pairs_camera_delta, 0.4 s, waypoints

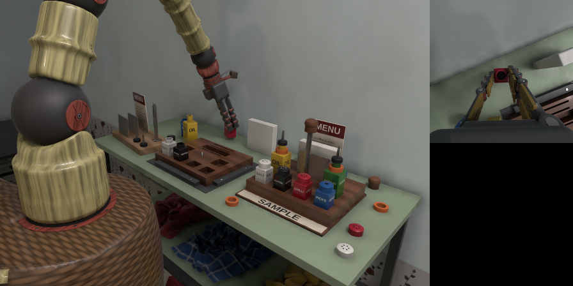R 56 -77 1254, 34 80 50, 42 35 -84, 34. Base. Camera 460, 1 -93 -37

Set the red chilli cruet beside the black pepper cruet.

position x=-50 y=-8 z=-132 rotation rx=-0.8 ry=+26.0 rz=+10.4 grip=-4
